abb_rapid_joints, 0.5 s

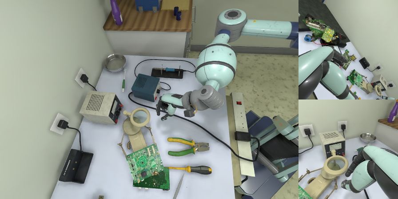R joints 74 67 -79 105 -143 90 -43, 594 -468 187, 50 2 -87, 4 -100 0, 4, tips 15 33 125, 16 60 125, 6 44 75, -10 41 66. L joints 48 36 -27 120 64 -66 98, 544 54 363, 1 -96 -29, -96 -9 28, 96, tips 15 12 123, 21 -106 124, 4 -106 125, -13 -107 122. Torso joints 356. Camera 717 -281 734, -20 -44 -87, -81 58 -10
T_ROB_R: MoveAbsJ [74.3,67.4,-78.9,105.3,-143.5,89.5,-43.5], vmax, fine, tool0;
T_ROB_R: g_MoveTo 3.6;
T_ROB_R: Set_thumb [15.2,33.1,124.8];
T_ROB_R: Set_index [15.6,59.7,125.3];
T_ROB_R: Set_middle [6.1,43.7,74.7];
T_ROB_R: Set_ring [-10.1,40.6,66.4];
T_ROB_L: MoveAbsJ [47.8,36.1,-27.5,119.9,64.3,-66.0,97.9], vmax, fine, tool0;
T_ROB_L: g_MoveTo 96.0;
T_ROB_L: Set_thumb [15.0,11.9,123.1];
T_ROB_L: Set_index [21.1,-105.6,124.2];
T_ROB_L: Set_middle [4.0,-106.2,125.3];
T_ROB_L: Set_ring [-12.6,-106.9,121.5];
Set_torso [355.6];

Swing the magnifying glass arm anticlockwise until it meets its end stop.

T_ROB_R: MoveAbsJ [75.0,64.2,-78.7,99.9,-143.5,88.3,-45.5], vmax, fine, tool0;
T_ROB_R: g_MoveTo 3.8;
T_ROB_R: Set_thumb [15.3,32.9,124.9];
T_ROB_R: Set_index [16.1,60.4,125.8];
T_ROB_R: Set_middle [6.1,43.5,75.1];
T_ROB_R: Set_ring [-10.1,40.6,66.5];
T_ROB_L: MoveAbsJ [47.7,36.1,-27.5,119.8,64.4,-66.0,97.8], vmax, fine, tool0;
